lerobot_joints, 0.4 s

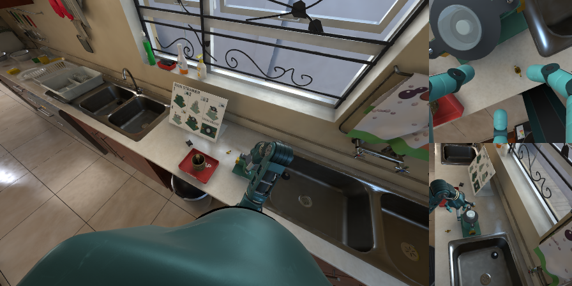R joints 10 18 126 23 -108 159, 462 -26 196, 1 0 -100, -90 -44 -1, 69, tips 0 -43 152, 37 22 152, -37 22 152. Torso joints 812. Base. Camera 98 29 799, 55 24 -80, 40 -92 0
{"j1.pos": 10.1, "j2.pos": 18.4, "j3.pos": 126.1, "j4.pos": 23.4, "j5.pos": -108.3, "j6.pos": 158.7, "grip.pos": 47, "thumb_x.pos": 0.0, "thumb_y.pos": -43.0, "thumb_z.pos": 152.1, "index_x.pos": 37.3, "index_y.pos": 21.5, "index_z.pos": 152.2, "middle_x.pos": -37.3, "middle_y.pos": 21.5, "middle_z.pos": 152.2, "t1.pos": 812.1, "forward.pos": 0.0, "left.pos": 0.0, "turn_left.pos": 0.0}

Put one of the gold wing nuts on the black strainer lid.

{"j1.pos": 13.1, "j2.pos": 4.7, "j3.pos": 128.2, "j4.pos": 25.1, "j5.pos": -99.7, "j6.pos": 151.2, "grip.pos": 47, "thumb_x.pos": 0.0, "thumb_y.pos": -43.0, "thumb_z.pos": 152.0, "index_x.pos": 37.5, "index_y.pos": 21.6, "index_z.pos": 152.1, "middle_x.pos": -38.1, "middle_y.pos": 22.5, "middle_z.pos": 152.2, "t1.pos": 812.0, "forward.pos": 0.0, "left.pos": 0.0, "turn_left.pos": 0.0}
